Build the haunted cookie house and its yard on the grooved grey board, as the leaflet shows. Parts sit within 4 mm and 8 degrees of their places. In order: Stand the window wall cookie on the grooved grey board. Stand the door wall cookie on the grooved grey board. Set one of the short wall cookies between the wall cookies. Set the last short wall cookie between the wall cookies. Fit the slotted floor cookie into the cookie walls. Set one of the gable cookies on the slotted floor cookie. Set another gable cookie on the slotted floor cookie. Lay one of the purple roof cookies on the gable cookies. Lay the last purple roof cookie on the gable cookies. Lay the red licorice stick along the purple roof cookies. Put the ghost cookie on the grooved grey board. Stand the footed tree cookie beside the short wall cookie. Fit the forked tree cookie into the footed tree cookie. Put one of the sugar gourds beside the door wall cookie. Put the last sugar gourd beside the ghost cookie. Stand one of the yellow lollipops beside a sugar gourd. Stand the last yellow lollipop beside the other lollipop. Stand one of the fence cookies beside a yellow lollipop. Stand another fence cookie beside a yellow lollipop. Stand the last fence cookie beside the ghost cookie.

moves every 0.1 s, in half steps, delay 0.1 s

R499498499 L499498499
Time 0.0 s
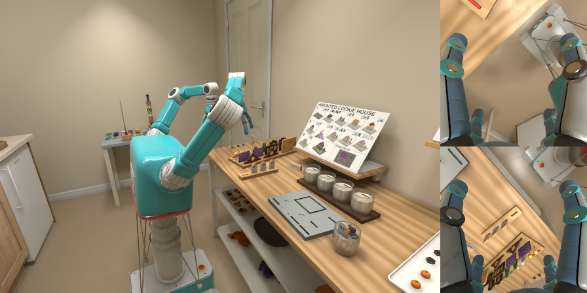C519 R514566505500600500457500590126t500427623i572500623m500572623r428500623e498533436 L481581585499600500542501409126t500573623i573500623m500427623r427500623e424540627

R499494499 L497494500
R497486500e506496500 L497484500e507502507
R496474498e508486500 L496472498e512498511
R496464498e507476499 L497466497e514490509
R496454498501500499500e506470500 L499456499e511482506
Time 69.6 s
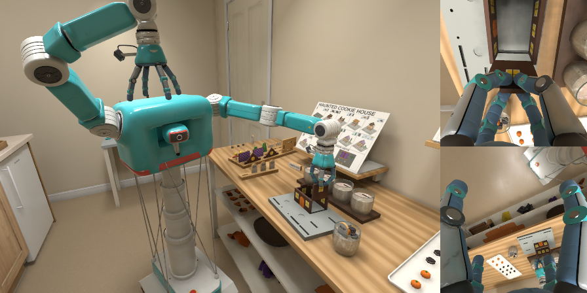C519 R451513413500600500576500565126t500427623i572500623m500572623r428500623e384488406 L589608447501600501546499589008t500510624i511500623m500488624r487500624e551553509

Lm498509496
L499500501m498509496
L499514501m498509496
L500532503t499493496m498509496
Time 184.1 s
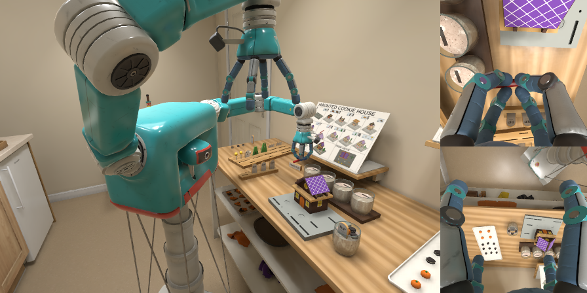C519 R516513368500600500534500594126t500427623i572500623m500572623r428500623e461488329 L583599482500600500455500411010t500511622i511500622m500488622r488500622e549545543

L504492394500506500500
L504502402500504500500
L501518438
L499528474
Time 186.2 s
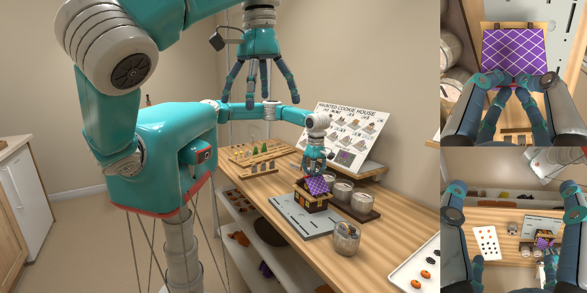C519 R516513368500600500534500594126t500427623i572500623m500572623r428500623e461488329 L585605459500600500452500412013t500514622i513500622m500487622r487500622e555550526

Li507500501m500493501
Lm500497501r496500501
Li501500500m500499500
Lr499500500
hold
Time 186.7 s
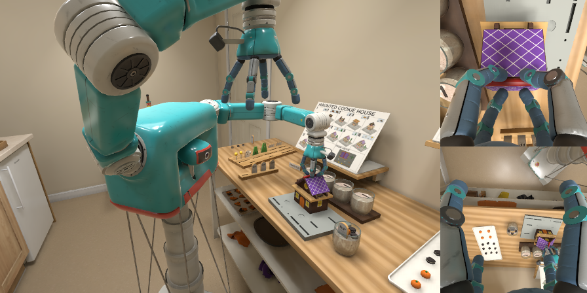C519 R516513368500600500534500594126t500427623i572500623m500572623r428500623e461488329 L585605459500600500452500412025t500519623i519500623m500481623r481500623e555550526

hold
L497484500
L499464501
L494446511
L487438528
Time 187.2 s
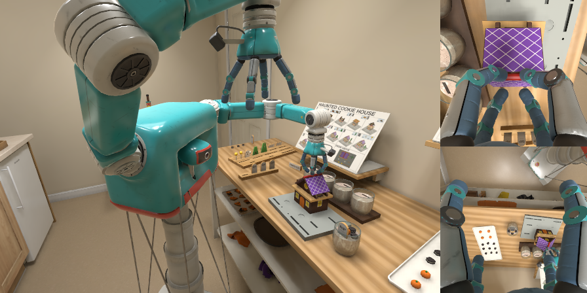C519 R516513367500600500534500594126t500427623i572500623m500572623r428500623e461488329 L584598460500600500452500412025t500519623i519500623m500481623r481500623e555547527

L477458558500498500500
L468488585500496500500
L463508600500494500500
L460514603500494500500
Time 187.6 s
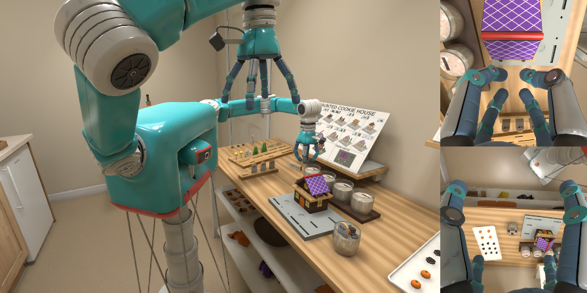C519 R516513368500600500534500594126t500427623i572500623m500572623r428500623e461488329 L578595476500600500454500411025t500519623i519500623m500481623r481500623e549544543

L462514601500494500500
L462512601501494501500
L462512601
L462514601500496500500
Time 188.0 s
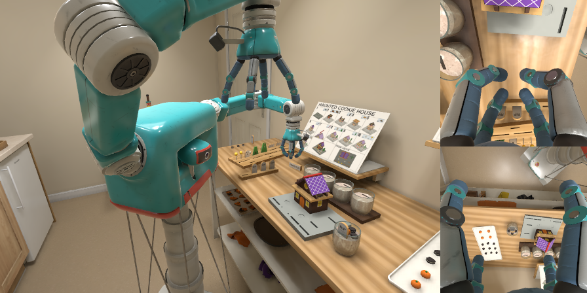C519 R516513368500600500534500594126t500427623i572500623m500572623r428500623e461488329 L570598498500600500458500409025t500519623i519500623m500481623r481500623e535539561

L460514603500494500500
L460512603500494500500
L462512601500496500500
L462514601501496501500
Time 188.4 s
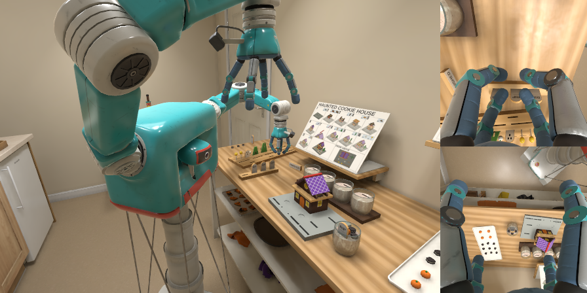C519 R515513368500600500534500594126t500427623i572500623m500572623r428500623e461488329 L562601520500600499462499408025t500519623i519500623m500481623r481500623e517529574

L463514603501494501500
L463514603501494499500
L462514601501496499500
L462514601500496500500e441456500
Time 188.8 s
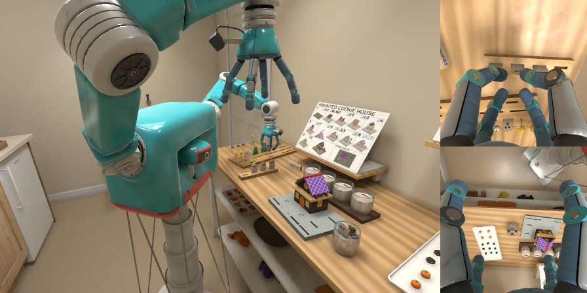C519 R515513368500600500534500594126t500427623i572500623m500572623r428500623e461488329 L554605542500600500465500406025t500519623i519500623m500481623r481500623e500516576

L463514603500494500500e446466497
L463512603500494500500
L460514603501494501500
L462512601
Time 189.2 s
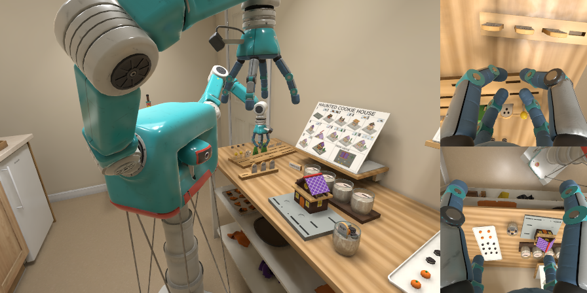C519 R515513368500600500535500594126t500427623i572500623m500572623r428500623e461488329 L546608564500600500470500405025t500519623i519500623m500481623r481500623e490509575

L462514601500496500500
L465514601500494500500
L463516600500494500500
L463520600500496500500
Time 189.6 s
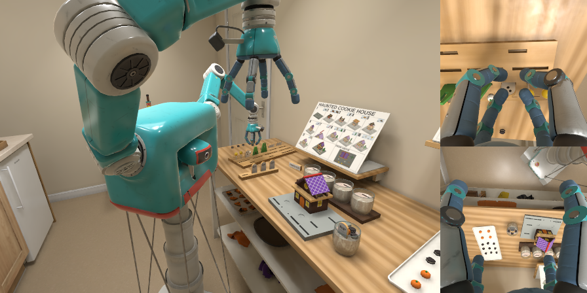C519 R515513368500600500534500594126t500427623i572500623m500572623r428500623e461488329 L538612585500600499474499404025t500519623i519500623m500481623r481500623e486508575

L468540585500496500500
L477562564
L488562538
L495548515
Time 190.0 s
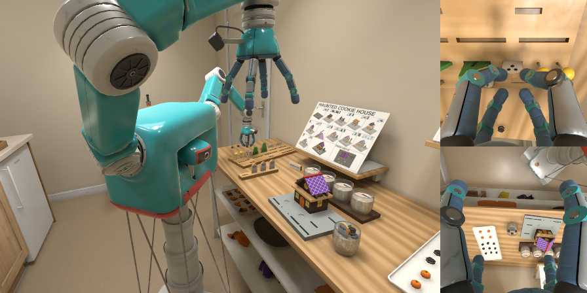C519 R515513368500600500534500594126t500427623i572500623m500572623r428500623e461488329 L533623600500600499475499403025t500519623i519500623m500481623r481500623e491514577

L497526503
L497508500
hold
hold
L499508499501498501500t500501500i501500500m500498500r499500500
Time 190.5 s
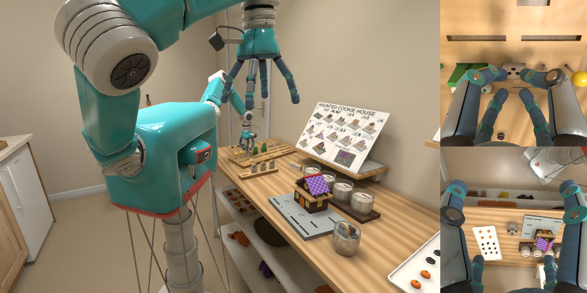C519 R515513368500600500535500594126t500427623i572500623m500572623r428500623e461488329 L532626600500600499475500403025t500519623i519500623m500481623r481500623e493516578

L499518499503498503500
L500520500t500501500
L500514500i501500500r499500500
L500508500
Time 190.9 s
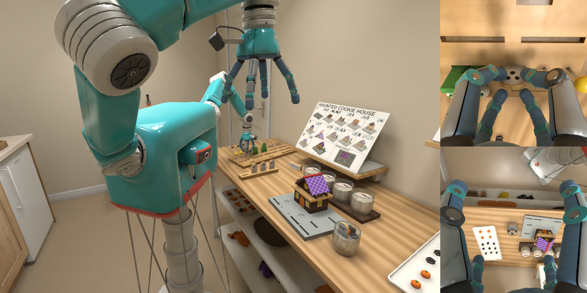C519 R515513368500600500534500594126t500427623i572500623m500572623r428500623e461488329 L532630600499600501476500403027t500520623i520500623m500479623r480500623e496518578

hold
hold
hold
Lt500495500i495500500m500505500r506500500
hold
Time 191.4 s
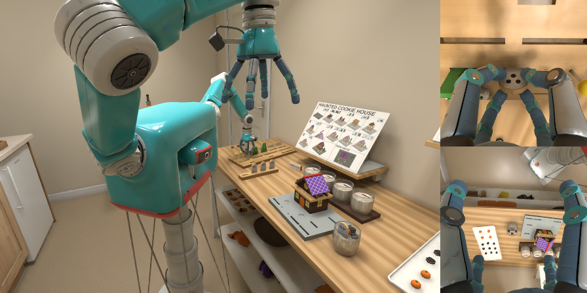C519 R515513368500600500534500594126t500427623i572500623m500572623r428500623e461488329 L532631600499600501476500403027t500520623i521500623m500479623r479500623e496519578

Lt500495500i495500500m500505500r506500500
Lt500495500i495500500m500505500r506500500
Lt500495500i495500500m500505500r506500500
Lt500495500i495500500m500505500r506500500
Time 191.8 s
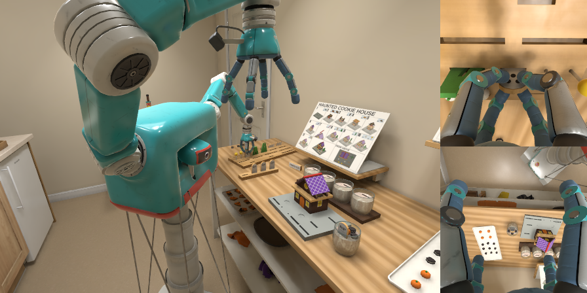C519 R515513368500600500534500594126t500427623i572500623m500572623r428500623e461488329 L532631600499600501476500403015t500514623i515500623m500485623r486500624e496518578

Lt500500499i494500500m500505500r501500499
Lt500497498i497500498m500503498r505500497
Lt500494497i493500496m500507496r510500495
hold
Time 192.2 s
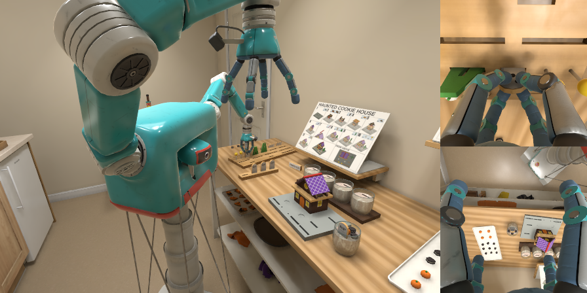C519 R515513368500600500534500594126t500427623i572500623m500572623r428500623e461488329 L532631600499600501476500403011t500512623i512500624m500488623r488500624e496518578

L497492500r509500496
L499480501
L499472501
L500468500
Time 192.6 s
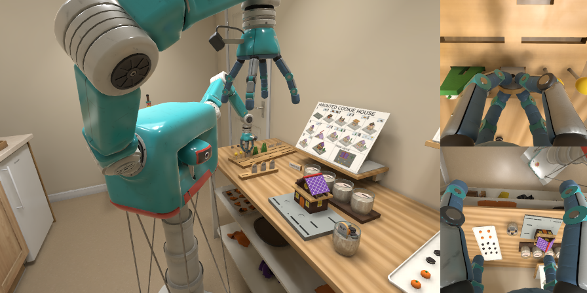C519 R515513368500600500535500594126t500427623i572500623m500572623r428500623e461488329 L532629600499600501476500403010t500512623i512500623m500488623r489500624e494517578

L500454500
L499434499
L499412499e448464490
L497396500
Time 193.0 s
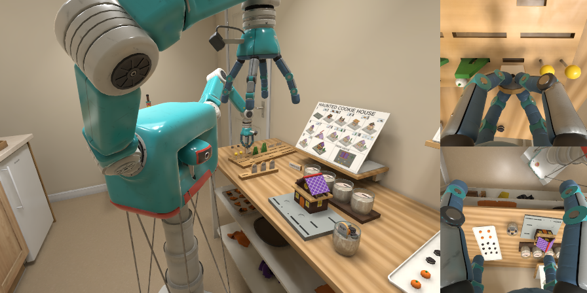C519 R515513368500600500534500594126t500427623i572500623m500572623r428500623e461488329 L532617600499600501476500403010t500512623i512500623m500488623r489500624e487510576

L502396485500496500500
L509408457500490500500
L518434427499484501500
L524468406499480501500
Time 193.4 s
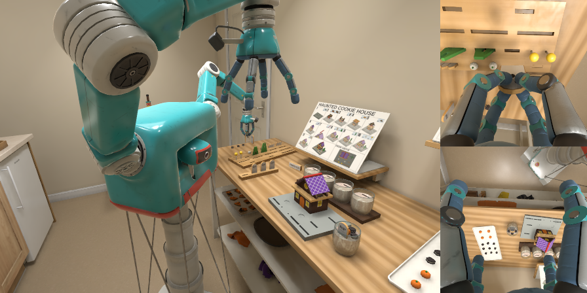C519 R515513368500600500535500594126t500427623i572500623m500572623r428500623e461488329 L534597594499600501481501402010t500512623i512500623m500488623r489500624e478502571

L524490395500478500500
L526498391499476499500
L527498390499474499500
L527498392499476499500
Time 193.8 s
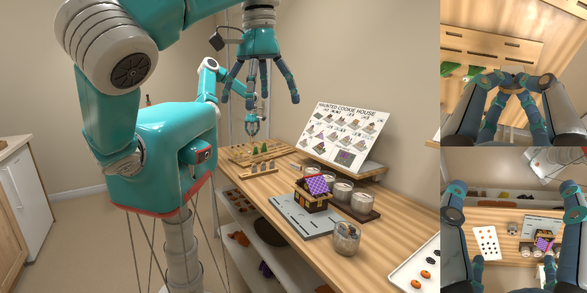C519 R515513368500600500535500594126t500427623i572500623m500572623r428500623e461488329 L539595571499600501498501400010t500512623i512500623m500488623r489500624e482499569

L526500391499476499500e535514506
L526498391499474499500
L526498391499474499500
L527498392499476501500
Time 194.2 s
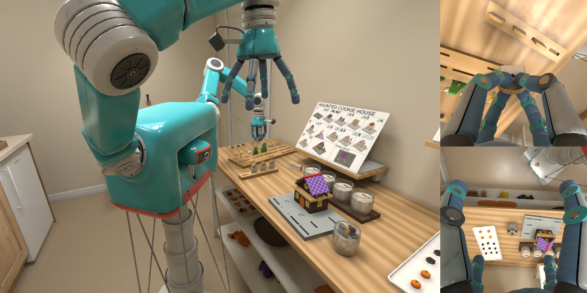C519 R515513368500600500535500594126t500427623i572500623m500572623r428500623e461488329 L545595548500600501515501401010t500512623i512500623m500488623r489500624e491503571

L527498392499476501500
L526498394499474499500
L526498391499474499500
L526496391499474499500i493501496r508501496
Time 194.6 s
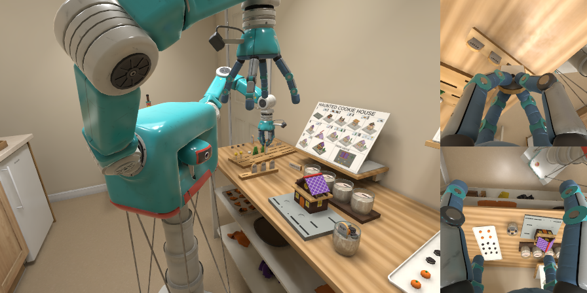C519 R515513368500600500534500594126t500427623i572500623m500572623r428500623e460488329 L551595524499600501532501405010t500512623i512500623m500488623r489500624e508521575

L529496391499474499500i493501496r508501496e610628476
L527498390499474501500i494501496r508501496e610608449
L526498391499474501500i494501497r508501496
L524498392500476500500
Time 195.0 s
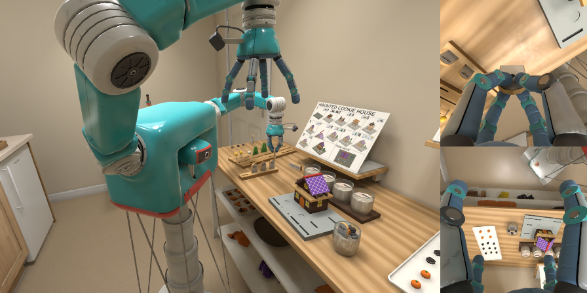C519 R516513368500600500534500594126t500427623i572500623m500572623r428500623e460488329 L558595501499600500549501413010t500511623i512500623m500488623r489500624e532545565

L524498392500476500500
L524498389500476500500
L524498389497476500500
L524498392497476500500e551502404
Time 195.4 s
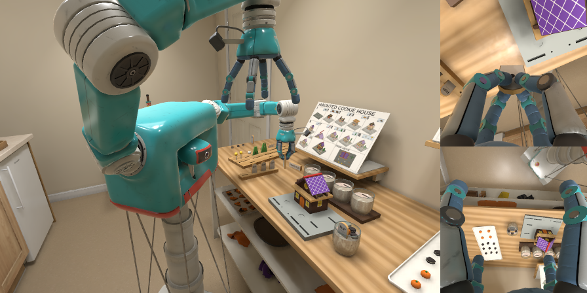C519 R516513368500600500535500594126t500427623i572500623m500572623r428500623e460488329 L564595477499600501564501423010t500511623i512500623m500488623r489500624e548554544

L524498392500476500500e545490398
L526496394500476500500i494501497m499505497r508501496
L524498392499476499500i494501497m499505497r508501496
L524498392499476499500i494501497r508501496
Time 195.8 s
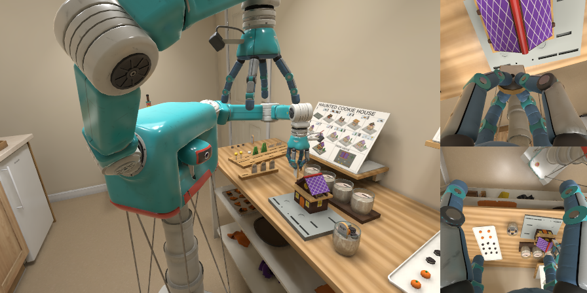C519 R516513367500600500534500594126t500427623i572500623m500572623r428500623e461488329 L569595454499600500577501436010t500511623i512500623m500488623r489500624e556554521

L524504395499478499500i494501497r508501496
L522518399500478500500i494501497m499505498r508501496
L517548420500482500500i494501497m499505498r508501496
L511580452499490499500i494501497m499505498r508501496
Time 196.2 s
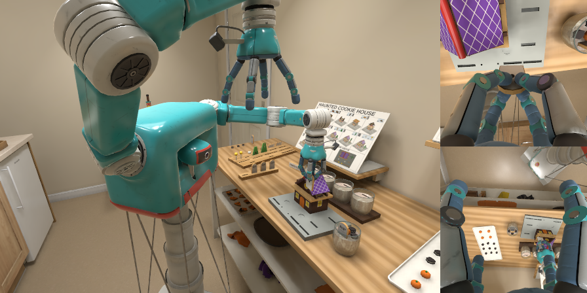C519 R516513367500600500534500594126t500427623i572500623m500572623r428500623e461488329 L575598432499600501586501449010t500511623i512500623m500488623r489500624e557555499

L505600482i494501497r508501496
L500604497499498499500i494501497r508501496
L499590501i494501497r508501496
L499562501i494501498m499505498r508501496
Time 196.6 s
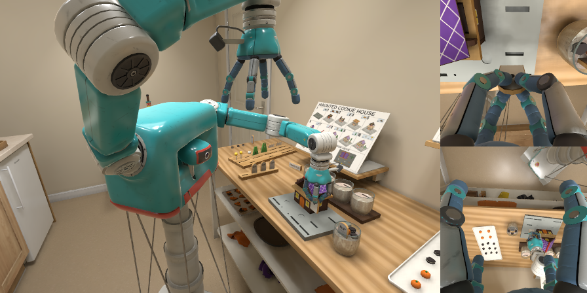C519 R516513368500600500534500594126t500427623i572500623m500572623r428500623e461488329 L576620428500600500588500453010t500511623i512500623m500488623r489500624e555565497

L499536501i495501498m499505498r508501496
Li494501497r508501496
L499500501i494501497r508501496
Li494501497m499505497r508501496
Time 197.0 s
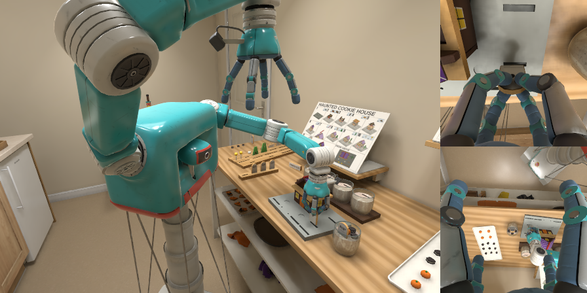C519 R516513368500600500534500594126t500427623i572500623m500572623r428500623e461488329 L576627428500600500588500452010t500511623i512500623m500488623r489500624e554568496

Li495501497m499505497r508502496
L500498500499502501500i495502497r508502496
L504500496497502503500i495502498m499505498r508502496
L504502496496502501500i495502498m499505498r508502496
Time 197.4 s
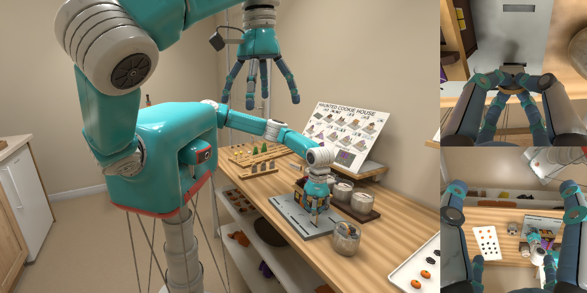C519 R516513368500600500534500594126t500427623i572500623m500572623r428500623e461488329 L576627427500600499588500452010t500511623i512500622m500488622r489500624e554568496

Lt500494497i495502498m499505498r508502496
Li494502497m499505498r508502496
Li494502497m499505498r508502496
Li494502497m499505498r508502496
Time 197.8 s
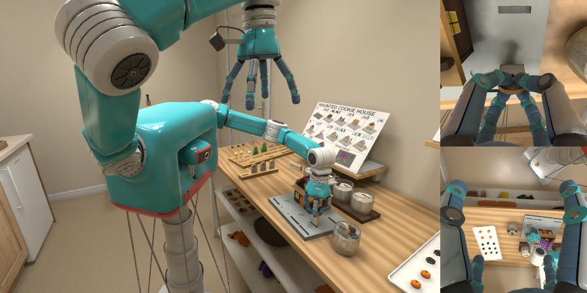C519 R516513368500600500534500594126t500427623i572500623m500572623r428500623e461488329 L577627427499600498587500451010t500511623i512500623m500488623r489500624e554568496

L500498500i495502498m499505498r508502496
L500502500i495502498m499505498r508502496
L499504499i495502498m499505498r508502496
L497504500i494502497r508502496
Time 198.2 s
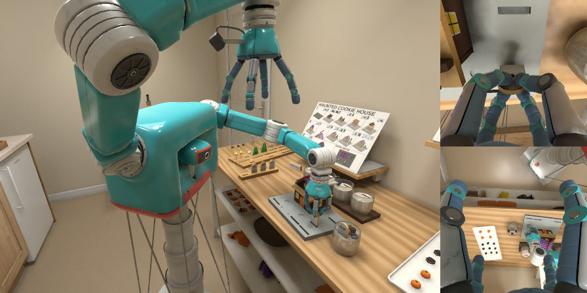C519 R516513368500600500535500594126t500427623i572500623m500572623r428500623e461488329 L577628427499600498587500451010t500511623i512500623m500488623r489500624e554569496

L499502501i494502497m499505497r508502496
Li495502497m499505497r508502496
L499500501i495502498m499505498r508502496
Li495502498m499505498r508502496
L499500501i495502498m499505498r508502496
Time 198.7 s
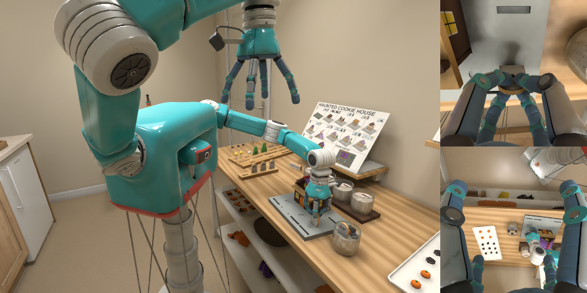C519 R515513368500600500534500594126t500427623i572500623m500572623r428500623e461488329 L577629427499600498587499451010t500511623i512500623m500488623r489500624e554569496

L499496501i495502498m499505498r508502496
L499488501i495502498m499505498r508502496
L499486501i495502498m499505498r508502496
Li495502497m499505497r508502496
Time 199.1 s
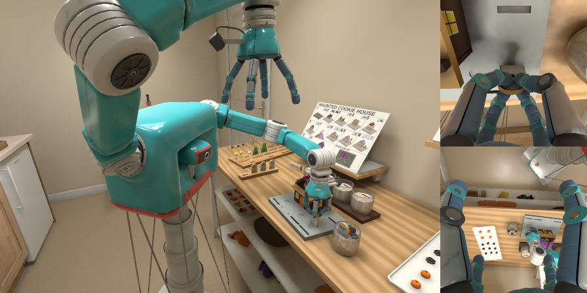C519 R516513368500600500534500594126t500427623i572500623m500572623r428500623e461488329 L577628427499600498587500451010t500511623i512500623m500488623r489500624e554568496

Li495502497m499505497r508502496
Li495502498m499505498r508502496
Li495502498m499505498r508502496
Li495502498m499505498r508502496
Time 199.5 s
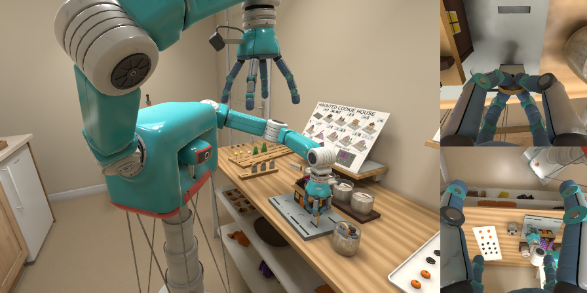C519 R516513368500600500534500594126t500427623i572500623m500572623r428500623e461488329 L577627427499600498587500451010t500511623i512500623m500488623r489500624e554568496

L499502501i495502498m499505498r508502496
L499506501i495502498m499505498r508502496
L499508501i495502498m499505498r508502496
Li495502497m499505497r508502496
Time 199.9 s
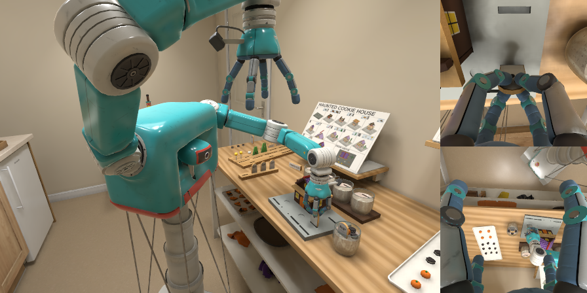C519 R516513368500600500534500594126t500427623i572500623m500572623r428500623e461488329 L577628427499600498587500451010t500511623i512500623m500488623r489500624e554569496

Li495502497m499505497r508502496
Li495502498m499505498r508502496
Li495502498m499505498r508502496
Li495502498m499505498r508502496
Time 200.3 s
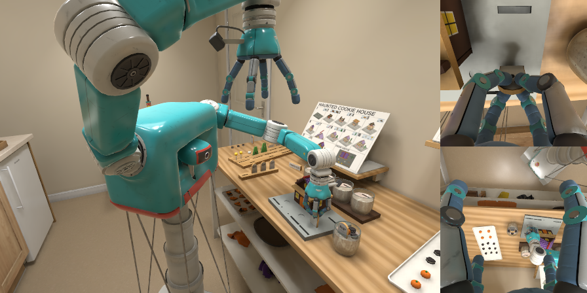C519 R516513368500600500534500594126t500427623i572500623m500572623r428500623e461488329 L577629427499600498587500451010t500511623i512500623m500488623r489500624e554569496

L500502500i495502498m499505498r508502496
L500510500i495502498m499505498r508502496
L497510500i495502498m499505498r508502496
Li495502497m499505498r508502496
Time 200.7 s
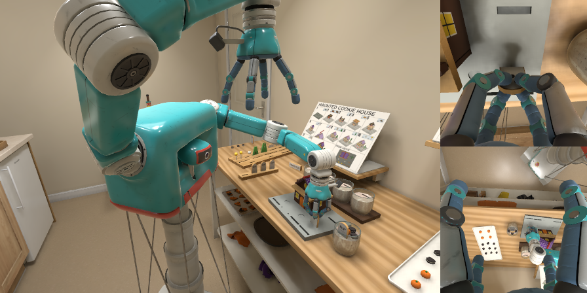C519 R516513368500600500534500594126t500427623i572500623m500572623r428500623e461488329 L577630427499600498587500451010t500511623i512500623m500488623r489500624e553570496

Li495502497m499505498r508502496
Li495502498m499505498r508502496
Li495502498m499505498r508502496
Lt500497499i497501499m499502499r504501498
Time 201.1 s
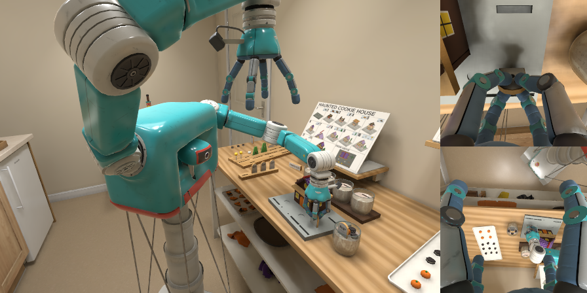C519 R516513368500600500534500594126t500427623i572500623m500572623r428500623e461488329 L577631427499600498587500451010t500511623i512500623m500488623r489500624e553570496

Lt500499500i500500499m500500499r501500500
Lt500501500i501500500m500498500r499500500
Lt500503500i503500500m500497500r497500500
L499498501t500504499i504500500m500496500r496500499
Lt500508499i508500500m500492500r491500499
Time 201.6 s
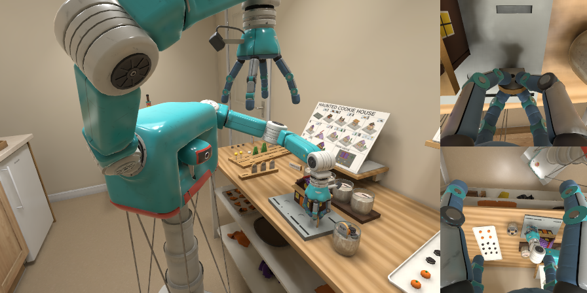C519 R516513368500600500534500594126t500427623i572500623m500572623r428500623e461488329 L577631427499600498587500451015t500514624i514500623m500485623r486500624e553570496

Li506500500m500495500
Lt500504500r495500500
Lm500499500
hold
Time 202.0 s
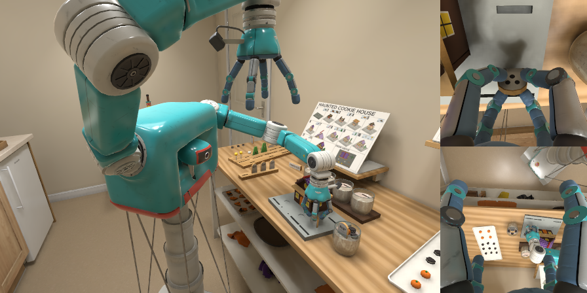C519 R516513368500600500534500594126t500427623i572500623m500572623r428500623e461488329 L577631427499600498587500451027t500521623i520500623m500480623r479500623e553570496

hold
hold
L500486500
L500470500
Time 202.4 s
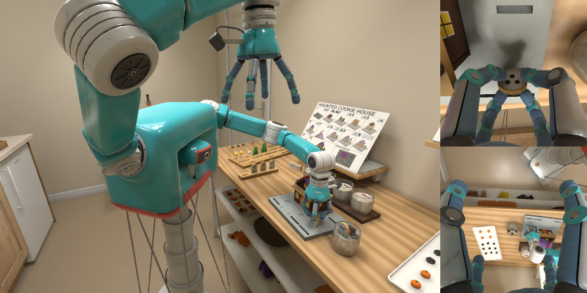C519 R516513368500600500534500594126t500427623i572500623m500572623r428500623e461488329 L577631427499600498587500451027t500521623i520500623m500480623r479500623e553570496

L499446501
L496426501
L499408501
L500396503501502501500
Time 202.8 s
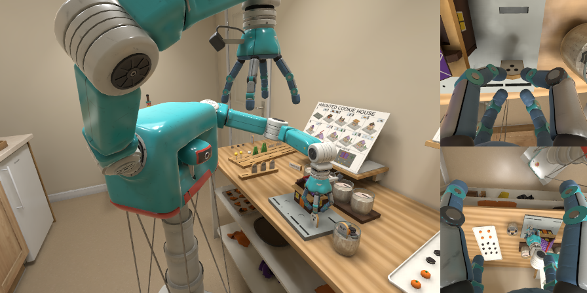C519 R516513368500600500534500594126t500427623i572500623m500572623r428500623e461488329 L577618427499600498587499451027t500521623i520500623m500480623r479500623e555562497

L503396521501506501500
L511412552500510500500
L518440580499514499500e506480570
L523472598500518500500
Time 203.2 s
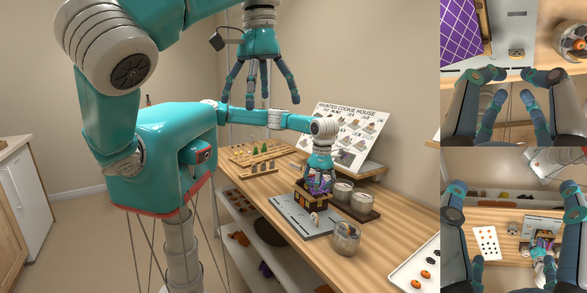C519 R515513367500600500534500594126t500427623i572500623m500572623r428500623e461488329 L579599434499600498585500447027t500521623i520500623m500480623r479500623e557554506

L525492606500520500500
L524498608500520500500
L520498609501522499500
L518496610501522499500
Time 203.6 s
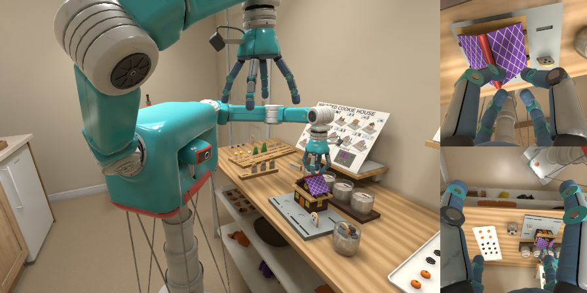C519 R516513368500600500535500594126t500427623i572500623m500572623r428500623e461488329 L584597457499600498576500435027t500521623i520500623m500480623r479500623e555553526

L515496610500520500500
L512498610500520500500
L511498611501522499500
L508498611501522499500
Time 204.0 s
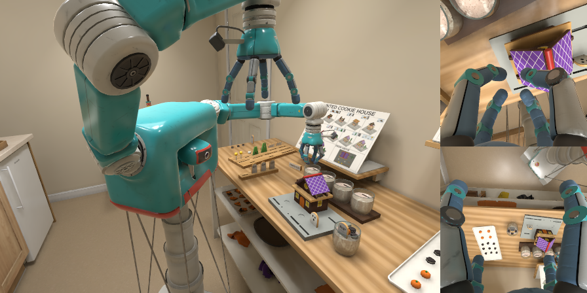C519 R516513368500600500534500594126t500427623i572500623m500572623r428500623e461488329 L588597480499600498565499424027t500521623i520500623m500480623r479500623e548550544

L507498609501522499500
L504498609500522500500
L501496612500522500500
L498496612501522499500
